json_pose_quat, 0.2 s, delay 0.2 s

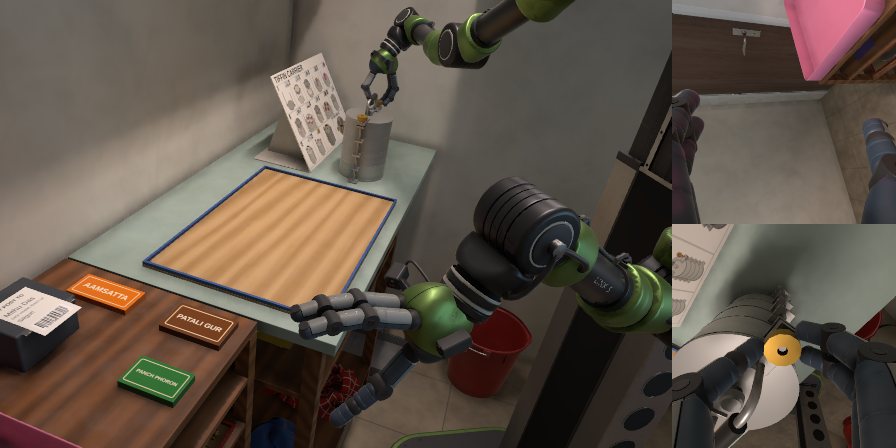R 183 -863 209, -2 -1 -100, -97 -24 2, 25, tips 0 -24 144, 12 17 145, -12 19 146. L 565 316 294, 92 18 -34, -33 -6 -94, 126, tips 0 75 145, 12 -74 147, -12 -74 147. Base. Camera 673 670 663, -22 -84 -49, -97 19 12
{"right": {"position": [0.183, -0.863, 0.209], "rotation": [0.009, 0.786, -0.618, -0.004], "gripper": 0.025, "thumb": [0.000, -0.024, 0.144], "index": [0.012, 0.017, 0.145], "middle": [-0.012, 0.019, 0.146]}, "left": {"position": [0.565, 0.316, 0.294], "rotation": [0.446, -0.631, 0.519, -0.364], "gripper": 0.126, "thumb": [0.000, 0.075, 0.145], "index": [0.012, -0.074, 0.147], "middle": [-0.012, -0.074, 0.147]}, "base": [0.000, 0.000, 0.000]}

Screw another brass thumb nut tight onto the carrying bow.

{"right": {"position": [0.185, -0.862, 0.210], "rotation": [0.002, 0.861, -0.508, -0.001], "gripper": 0.023, "thumb": [0.000, -0.022, 0.143], "index": [0.012, 0.018, 0.146], "middle": [-0.012, 0.019, 0.145]}, "left": {"rotation": [0.446, -0.632, 0.519, -0.365]}}
